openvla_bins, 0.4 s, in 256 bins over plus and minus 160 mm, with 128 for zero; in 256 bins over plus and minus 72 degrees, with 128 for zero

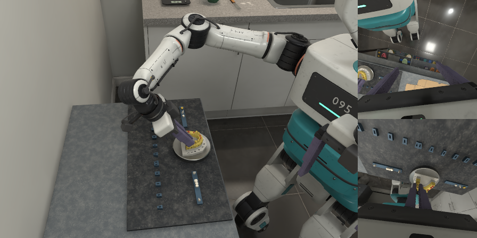R 30 65 854, 53 51 68, -24 -67 70, 9. L 305 153 558, -3 72 70, 51 61 -61, 128. Camera 1584, 3 -72 -70

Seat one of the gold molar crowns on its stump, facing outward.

128 129 129 128 128 128 47 128 128 128 128 128 128 255
